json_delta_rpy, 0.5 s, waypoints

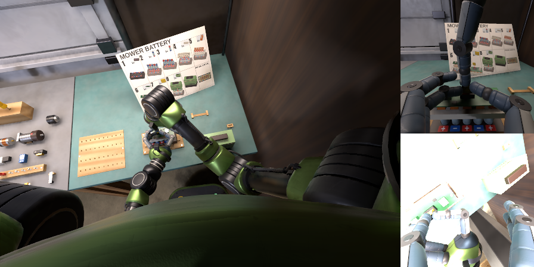R 386 80 1022, -12 -29 -95, -38 -87 32, 126, tips 0 -76 145, 12 74 147, -12 74 147. L 414 141 988, 99 8 -11, 7 -99 -11, 15, tips 0 12 129, 12 -26 139, -12 -14 132. Base. Head -7 68. Camera 87 -5 1722, 37 -5 -93, -12 -99 0

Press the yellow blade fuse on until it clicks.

{"right": {"position": {"x": -0.8, "y": -2.0, "z": -3.2}, "rotation": {"roll": -0.5, "pitch": 0.2, "yaw": 0.0}, "thumb": {"thumb_x": 0.0, "thumb_y": 1.7, "thumb_z": 0.6}}, "left": {"position": {"x": 0.4, "y": -0.1, "z": -1.6}, "grip": 0.00, "thumb": {"thumb_x": 0.0, "thumb_y": -2.7, "thumb_z": -0.9}, "index": {"index_x": 0.0, "index_y": 0.3, "index_z": 0.0}, "middle": {"middle_x": 0.0, "middle_y": 4.2, "middle_z": -2.6}}, "head": {"pan": -0.1, "tilt": -0.1}}
